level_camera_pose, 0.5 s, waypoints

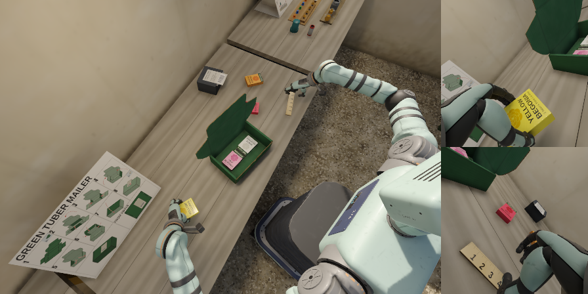R 332 867 655, 0 100 0, -96 0 26, 26, tips 13 13 91, 13 66 91, 5 37 63. L -171 798 88, 18 98 10, 52 0 -85, 56, tips 12 -6 105, 18 -74 105, 4 -74 105. Base. Camera 937, -4 92 40, 100 4 0
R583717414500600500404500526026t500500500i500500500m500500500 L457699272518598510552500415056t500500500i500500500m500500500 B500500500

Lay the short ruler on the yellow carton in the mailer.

R583717414500600500403500526026i500500499 L466698282520598505528500404042t502479498i500512500m499510499 B500501500
